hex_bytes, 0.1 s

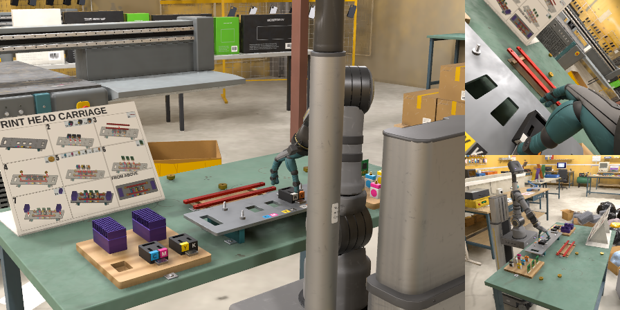R 132 481 1477, 0 100 0, -58 0 81, 73, tips 13 -4 105, 20 81 105, 6 83 105. Base. Camera 1390, 0 26 97, 100 1 0

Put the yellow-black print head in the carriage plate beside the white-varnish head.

9228297FF8008008001B0803810800800800800800800800800800800
